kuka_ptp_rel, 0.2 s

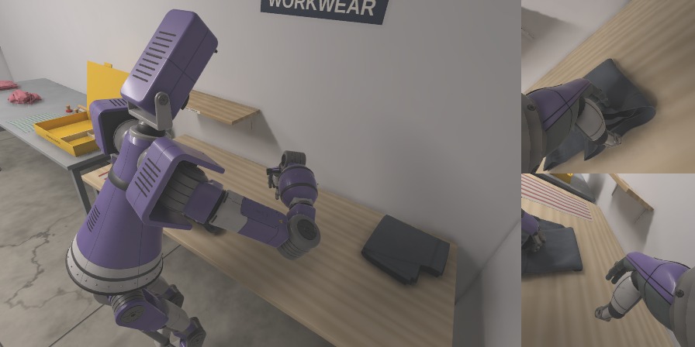R joints 72 41 -54 106 74 -69 -11, 477 -72 1001, 0 0 -100, 44 90 0, 60, tips 15 9 124, 21 84 126, 4 84 125, -13 85 122. L joints 15 36 -52 140 -10 -99 72, 259 113 848, -12 -3 -99, -96 -25 12, 61, tips 15 -9 124, 21 -84 125, 4 -84 125, -12 -85 122. Torso joints 490. Base. Camera -180 -687 1639, 58 62 -53, 76 -65 7

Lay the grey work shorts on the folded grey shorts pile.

R: PTP_REL {A1 0.05, A2 0.02, A3 0.03, A4 0.08, A5 0.00, A6 -0.04, A7 0.05}
R: GRIP(60.6)
L: PTP_REL {A1 0.35, A2 -1.32, A3 -1.09, A4 0.25, A5 0.08, A6 -2.06, A7 0.90}
L: GRIP(61.0)
